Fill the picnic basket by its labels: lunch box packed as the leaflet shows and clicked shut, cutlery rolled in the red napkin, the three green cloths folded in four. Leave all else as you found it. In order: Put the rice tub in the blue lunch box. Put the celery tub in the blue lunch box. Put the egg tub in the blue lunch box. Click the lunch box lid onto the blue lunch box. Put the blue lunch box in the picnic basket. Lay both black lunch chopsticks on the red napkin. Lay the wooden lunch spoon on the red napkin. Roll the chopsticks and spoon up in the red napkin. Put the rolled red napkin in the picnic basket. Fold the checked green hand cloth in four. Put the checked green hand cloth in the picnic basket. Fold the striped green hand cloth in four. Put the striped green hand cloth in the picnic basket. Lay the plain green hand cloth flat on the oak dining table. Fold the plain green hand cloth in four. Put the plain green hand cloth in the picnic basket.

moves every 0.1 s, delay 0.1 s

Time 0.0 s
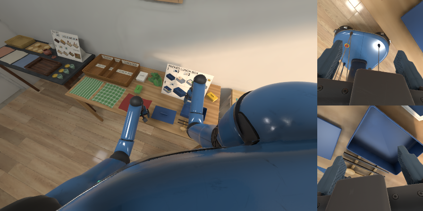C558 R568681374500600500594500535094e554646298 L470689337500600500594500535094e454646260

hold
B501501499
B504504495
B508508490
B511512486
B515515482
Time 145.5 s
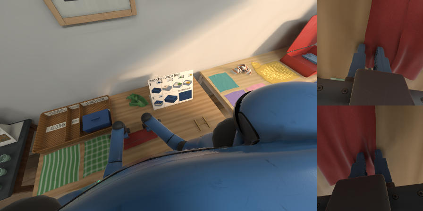C558 R481725328500600500464500593018e539652274 L436725313500600500536500407019e446652234

R500502500500500500490 L500501500500500500493
R500502500500500500490
R501502500500500500490 L500501500500500500493
hold
hold
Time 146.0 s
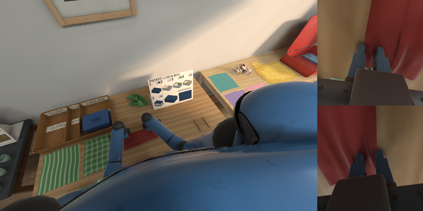C558 R481725328500600500464500593022e539652274 L436725313500600501536501407019e446652234

R500502499499500499503
R500502499499500499496 L500501500499500500495
R501502500500500500500
L500501500500500500503
hold
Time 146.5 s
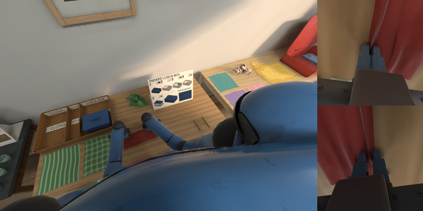C558 R481725328500600500464500593006e539652274 L436725313500600500536500407006e446652235

R501502499500500500503
R501502499500500500495 L500501499500500500495
hold
hold
hold
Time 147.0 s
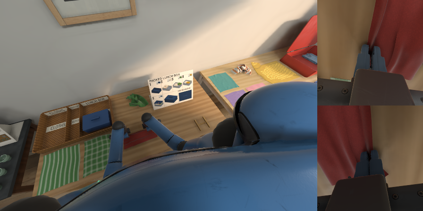C558 R481725328499600501464499593007e539652274 L436725313500600501536501407003e446652234

hold
hold
hold
hold
hold
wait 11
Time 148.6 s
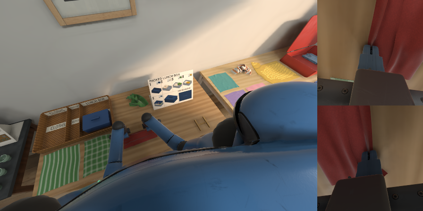C558 R481725328499600501464499593002e539652274 L436725313500600501536501407002e446652234

R501496498501500500500 L500495498501500500500
R501490497503500501500 L501490496503500501500
R501486497504500502500 L502487494504500502500
R502486495505500502500 L503486492505500502500
R503487493506500502500 L503487491506500502500
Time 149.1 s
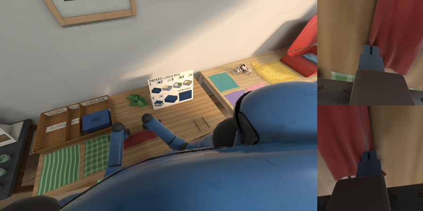C558 R482720326497600505464494593002e542652271 L437720310498600505536506407002e447653229

R503488492507500502500 L504488491508500503500
R504490490508500503500 L504490490508500504500
R505492488509500503500 L504492488508500503500
R505494487510500504500 L505494487509500503500
R505496487510500504500 L505496486510500504500
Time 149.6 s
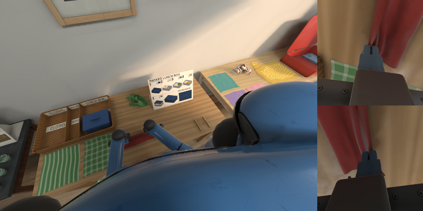C558 R484715321492598520465478591002e551652262 L439714305493598520536521409002e448652215

R505498487510500504500 L505498487511500505500
R505499488510500504500 L505500488511500504500
R505501489509500504500 L504501489509500503500
R504503489507500503500 L504502489507500503500
R504504490507500502500 L504503490507500503500
